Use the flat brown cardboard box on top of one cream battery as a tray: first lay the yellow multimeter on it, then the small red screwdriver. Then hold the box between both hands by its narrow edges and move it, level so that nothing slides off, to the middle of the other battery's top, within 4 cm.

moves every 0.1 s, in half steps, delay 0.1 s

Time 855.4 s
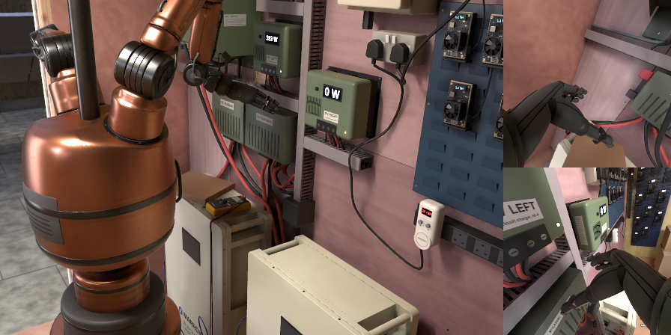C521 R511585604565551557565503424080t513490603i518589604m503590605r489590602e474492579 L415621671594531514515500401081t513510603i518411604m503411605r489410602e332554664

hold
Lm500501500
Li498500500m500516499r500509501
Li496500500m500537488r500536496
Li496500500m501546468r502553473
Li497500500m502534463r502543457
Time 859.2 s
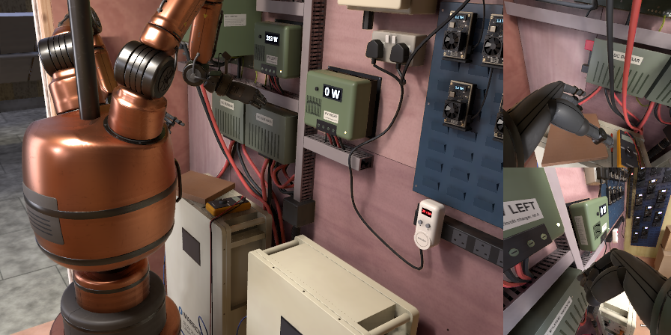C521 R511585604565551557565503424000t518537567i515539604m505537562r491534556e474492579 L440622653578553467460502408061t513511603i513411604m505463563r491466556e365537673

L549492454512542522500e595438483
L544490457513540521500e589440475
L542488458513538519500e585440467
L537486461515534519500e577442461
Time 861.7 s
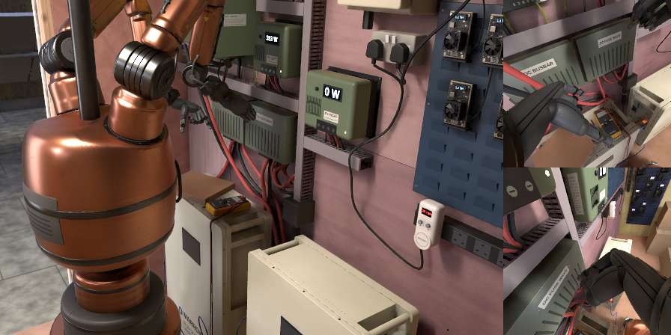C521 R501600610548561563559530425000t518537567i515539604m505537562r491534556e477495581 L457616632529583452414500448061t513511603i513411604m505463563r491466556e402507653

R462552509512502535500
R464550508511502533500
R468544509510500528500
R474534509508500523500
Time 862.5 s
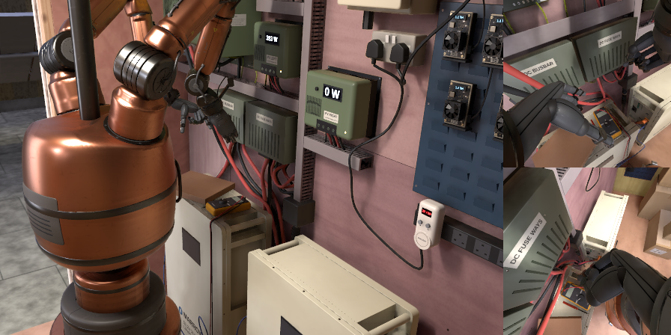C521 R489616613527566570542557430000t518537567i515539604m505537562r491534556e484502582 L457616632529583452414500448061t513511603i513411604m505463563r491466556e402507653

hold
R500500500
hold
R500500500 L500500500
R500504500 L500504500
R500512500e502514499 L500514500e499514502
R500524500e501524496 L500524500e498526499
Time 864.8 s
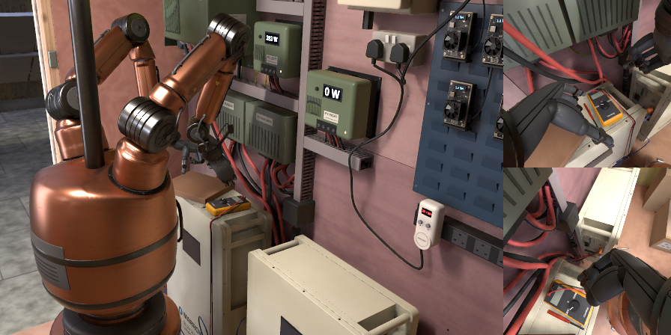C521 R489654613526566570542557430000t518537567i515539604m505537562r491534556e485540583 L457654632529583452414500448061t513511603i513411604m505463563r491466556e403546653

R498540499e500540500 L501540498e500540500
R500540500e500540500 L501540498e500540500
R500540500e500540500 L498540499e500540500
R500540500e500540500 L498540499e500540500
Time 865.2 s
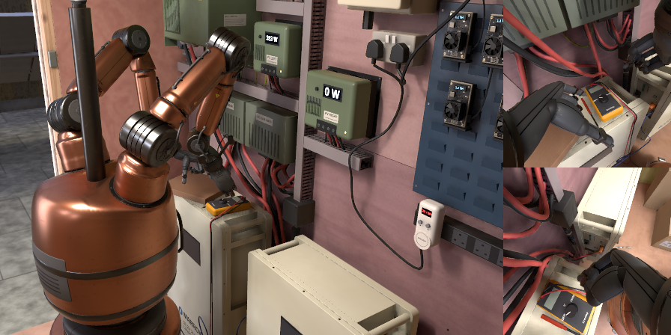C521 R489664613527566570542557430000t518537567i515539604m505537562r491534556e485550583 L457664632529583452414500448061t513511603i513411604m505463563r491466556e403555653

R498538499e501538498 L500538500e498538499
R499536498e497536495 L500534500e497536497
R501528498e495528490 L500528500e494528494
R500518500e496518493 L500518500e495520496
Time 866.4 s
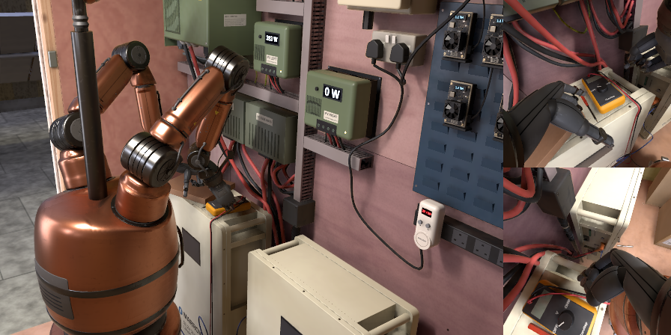C521 R489672614527566570542557430000t518537567i515539604m505537562r491534556e485558582 L460673634529583452414500448061t513511603i513411604m505463563r491466556e402564653

R510500507 L547500531
R512500508 L556500536
R510502507 L560500537500502500500
R508506509 L553506533
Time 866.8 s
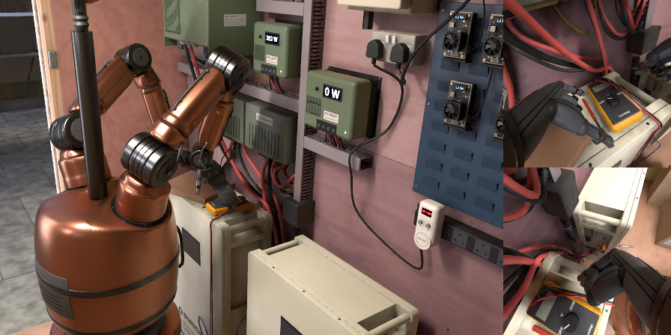C521 R492673616527566570542557430000t518537567i515539604m505537562r491534556e485558582 L473673642529583452414500449061t513511603i513411604m505463563r491466556e404567654

R506512508500502500500 L541512525
R503520505 L525520514
R501528504 L513526504
R499534504 L507532498
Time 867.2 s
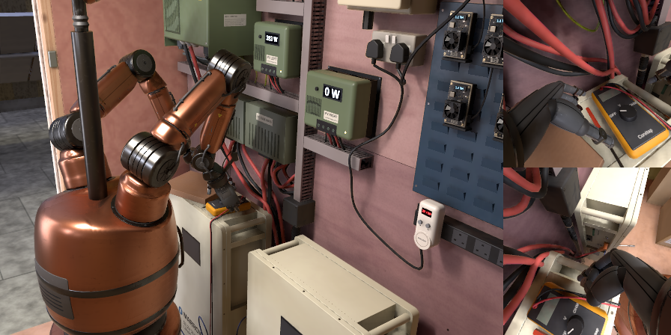C521 R492678617527566570542557429000t518537567i515539604m505537562r491534556e487563585 L478678645529583452414500449061t513511603i513411604m505463563r491466556e407573657

R496534505 L504532495
R492530512 L501528496
R488524517 L501524498
R485514521 L501516496
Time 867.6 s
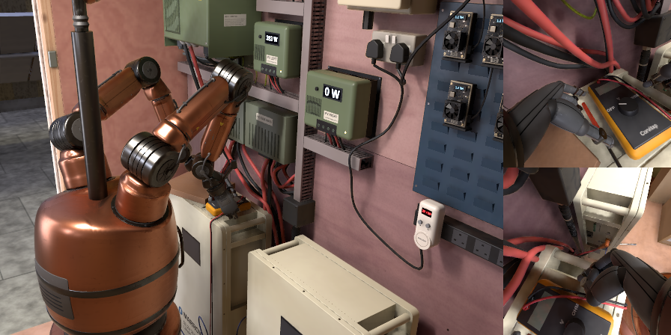C521 R491684620527566570542557429000t518537567i515539604m505537562r491534556e487569590 L478684644529583452414500449061t513511603i513411604m505463563r491466556e410578657

R485508523 L502508492
R488504519 L505502491
R492502514 L505502489
R492498512 L505500489
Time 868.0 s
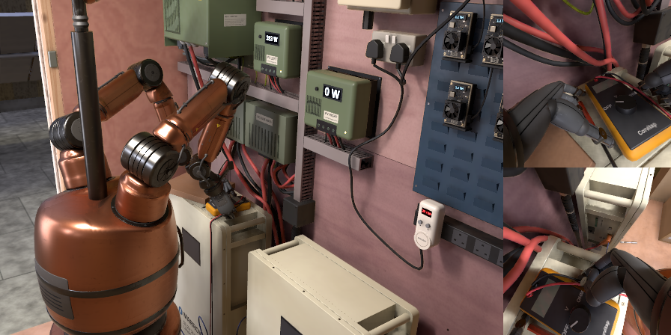C521 R489685624527566570542557429000t518537567i515539604m505537562r491534556e485571593 L479684642529583452414500449061t513511603i513411604m505463563r491466556e412579657

R493498510 L505498489
R493500510i499501500 L505498489
R495500509i499501500 L505500489
Lt505500500i503500500
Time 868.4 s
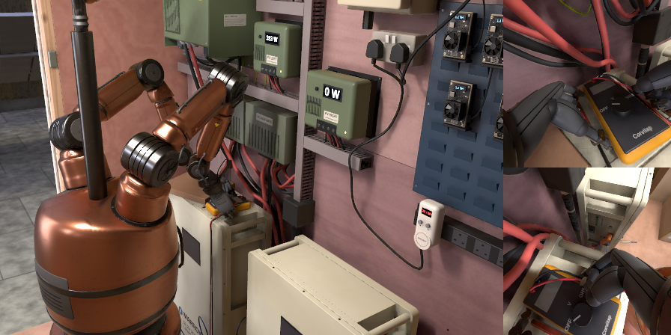C521 R488685625528567569542557429000t518537567i514541605m505537562r491534556e484571594 L480684642529583452414500449061t508511603i510411603m505463563r491466556e413578656

Lt506499501
Lt507499501i504500501
R496502507 Lt508499501i505501501
Lt509499501
Lt509499501i505501501
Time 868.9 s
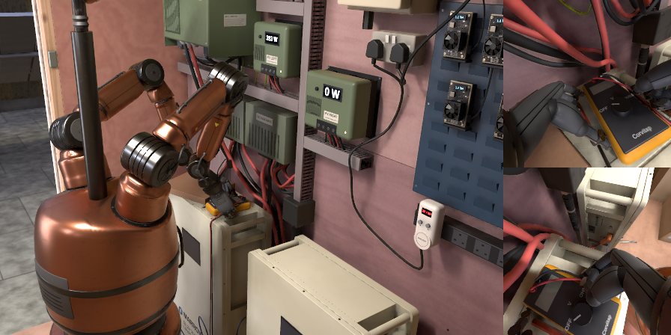C521 R488685625528567569541557429000t518537567i514542605m505537562r491534556e484571594 L480684642529583452414500449061t510511603i511410603m505463563r491466556e413578656

Lt510499501i505501501
Lt510499501i505501501
Lt511499501i506501501
Ri500499500
Lt511499501i506502501
Ri500498499 Li505502501
Ri501496498
Ri501496499 Lt511499501i505503501
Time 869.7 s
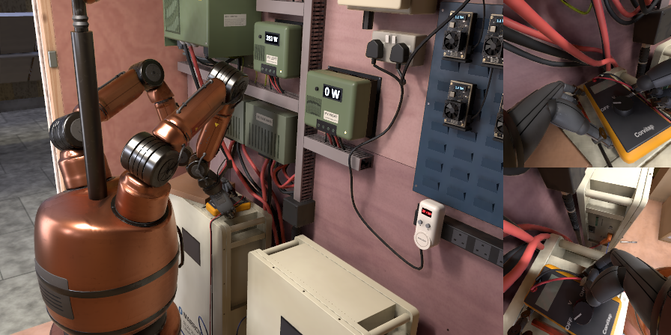C521 R488685625528567569542557429000t518537567i514543605m505537562r491534556e484571594 L480685642529583452414500449061t512511603i513411603m505463563r491466556e413579656

Ri501493497 Li504504501
Ri500494498 Li504505502
Li504507502
Ri501494498 Lt510498501i504508503
Li504509503
Ri501493498 Lt510497501i504510503
Li504511503
Li504511503
Ri501493497 Lt510496501i504512503
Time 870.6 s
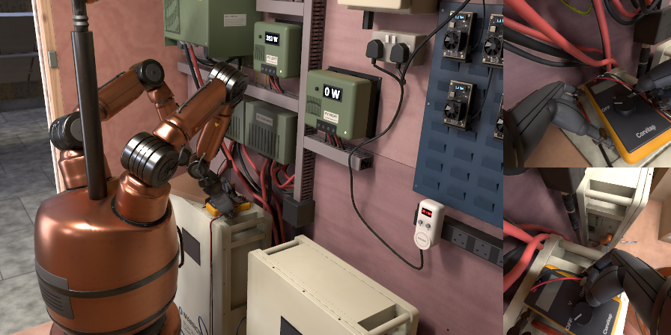C521 R488685624528567569541557429000t518537567i514542605m505537562r491534556e484571594 L480684642529583453414501448061t513512603i513415605m505463563r491466556e413579656

Ri501492497
hold
Ri501494498
Ri501492497 Lt509495502
hold
Ri502491497 Lt509494502
hold
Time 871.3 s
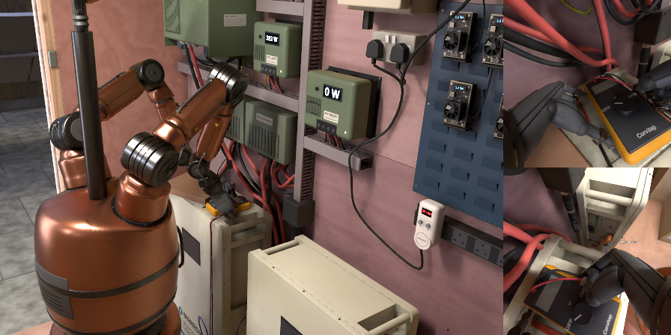C521 R488685624528567569541557429000t518537567i516541605m505537562r491534556e484571594 L480684642529583453414500448060t513511603i513415605m505463563r491466556e413579656

Lt509494502
Ri500491496
hold
Ri501492497 Lt509494502
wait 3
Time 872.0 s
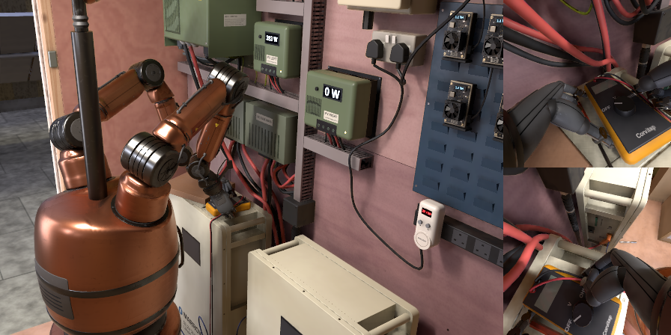C521 R488685624528567569541557429000t518537567i514541605m505537562r491534556e485571594 L480684642529583452414500448058t513511603i513416605m505463563r491466556e413579656

hold
Lt509494502
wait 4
Lt509493502
hold
Ri500493497 Li503510502
hold
hold
Ri500494498
hold
hold
Ri501493497
Lt510494502
Ri501492496 Li504508502
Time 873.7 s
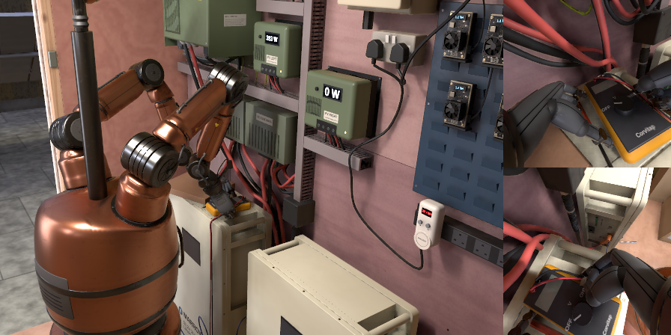C521 R488685624528567569541557429000t518537567i514542605m505537562r491534556e485571594 L480684642529583452414500448058t512510603i513417605m505463563r491466556e413579656

Ri501492497
Ri501491496
hold
Ri502490496
Lt510494501
hold
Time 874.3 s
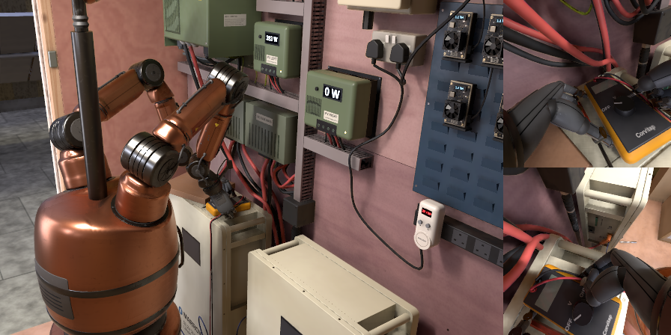C521 R488685624528567569541557429000t518537567i515542605m505537562r491534556e484571594 L480684642529583452414500448058t513510603i513417606m505463563r491466556e413579656

Ri501489496 Li504507501
hold
hold
hold
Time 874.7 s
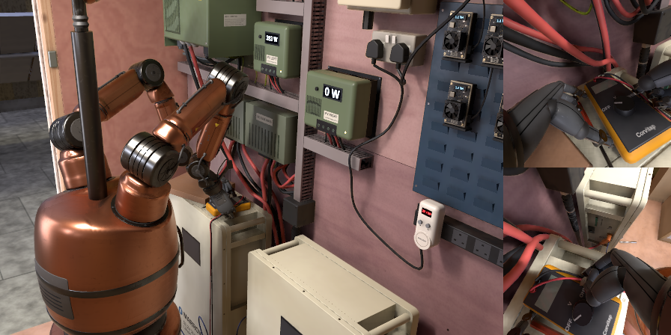C521 R488685624528567569541556429000t518537567i514541605m505537562r491534556e485571594 L480684642529583452414500449058t513511603i513418605m505463563r491466556e413579656

hold
Ri502490496 Li504508502
R492498512 L507498485
R492496512 L507496485
R492494512 L505492485e512492487
R488486513502496501500 L503484484e508484486
R486476512i501488495 L501476484500500500500e497480491
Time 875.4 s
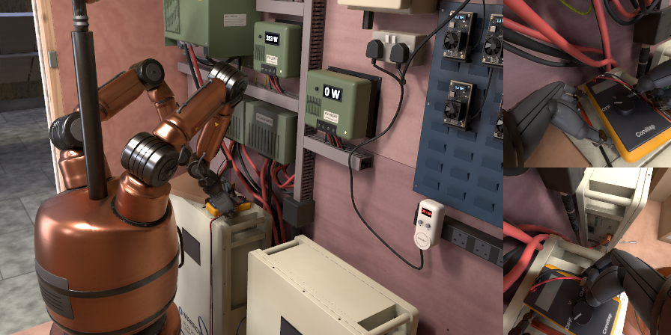C521 R488684624528567569541556428000t518537567i515543605m505537562r491534556e484570594 L479684642529583452414500448057t513510603i513418605m505463563r491466556e414577654

R480466517502494501500 L493466488e488472492
R475464522502492501500i503485494 L485462493498498499500t510496501
R467464534502490501500i503485494 L475464505499494498500t510497500
R457470545502486501500r501500500 L464470516499488498500
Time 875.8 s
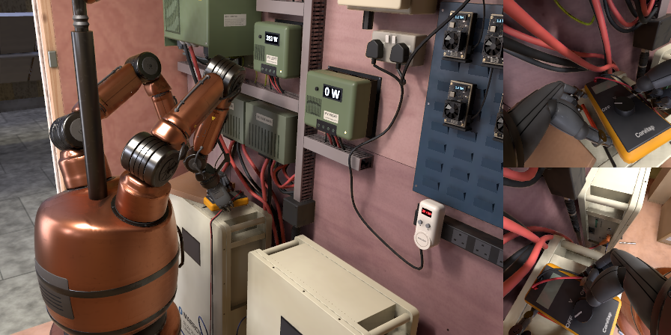C521 R485678626526567570544556430000t518537567i514545606m505537562r491534556e480564592 L476677643529584454416500446057t512510603i513418606m505463563r491466556e408570654

R448476562502482501500i503484494 L451474531499484498500t511497500
R441482572501478502500 L442480541498482499500
R436486579503476503500i504483493 L440486547498480499500t510498500
R438490581504476501500i504482492 L441490549499480498500t512498500
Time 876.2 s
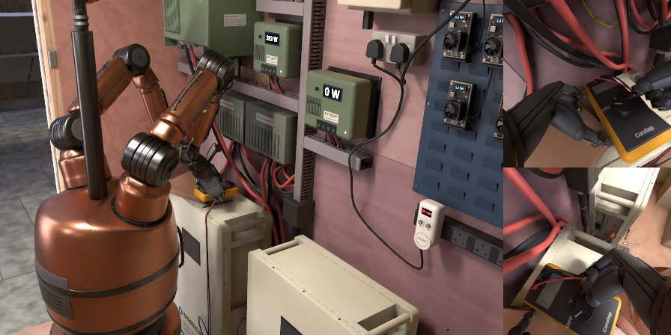C521 R474673637517567572552556435000t518537567i514544606m505537562r492534556e474562595 L464673653535584458423500436055t511509603i513419606m505463563r491466556e397565656

R439494584502476501500i504481492 L445494552499480498500t510498500
R441496585502476501500i504482492 L449498551498480499500t513498500e467496507
R443500583504476501500i504482492 L453502553498480499500t510498500
R446502582503476503500i505480491r499499500 L458504550499482498500t514498500
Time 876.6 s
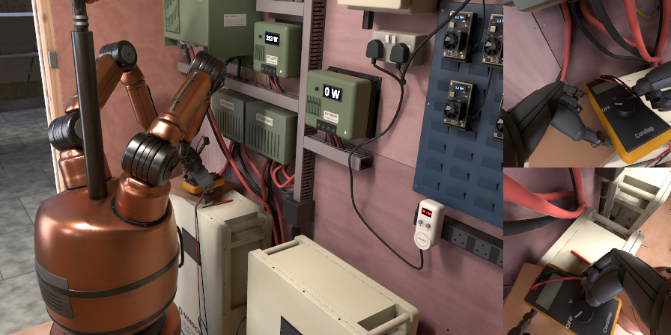C521 R462673655504567574562556446000t518537567i514544606m505537562r492534555e468566601 L449672668542583465436500423055t511509603i513419606m505463563r491466556e388564658

R450506575501478502500i505481491 L463506545499484498500t510498500
R456508564502482501500 L472508537499486498500t512498500i504506501
R462510549504486501500i505481491 L482512524501490498500t507498500
R468512536503488503500 L490516512500494500500t510498500
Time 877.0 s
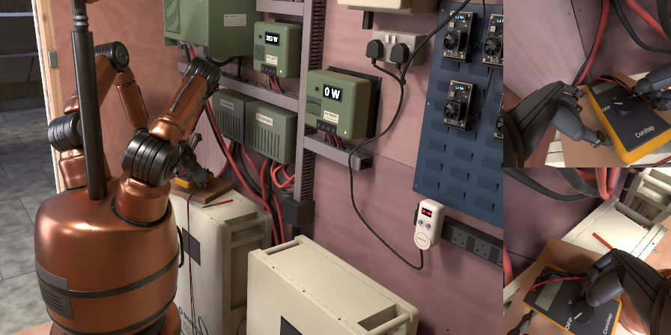C521 R456675667496567574568556453000t518537567i514542605m505537562r491533555e464571606 L440675679546583470445500416056t511509602i513419606m505463563r491466556e382566661

R474514525r500501500 L499516504t505497501
R480512519501494502500 L504512499499500498500t508498501
R483508514i505482491 L508508494499500498500
R484504510i505482491 L509506492t508498500
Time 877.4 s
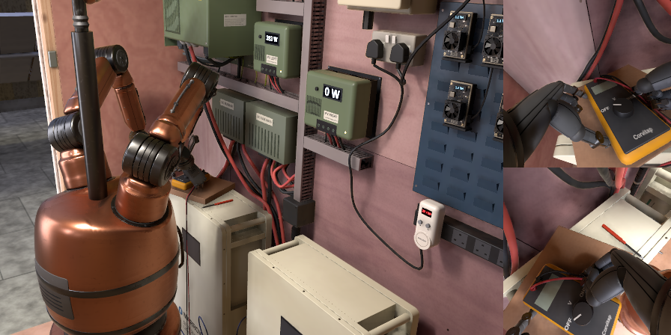C521 R454678669493567574569557455000t518537567i514541605m505537562r491534555e463574608 L438678681547583471447500415055t508508603i512418605m505463563r491466556e382569663

Ri505482491
hold
Ri505482491
hold
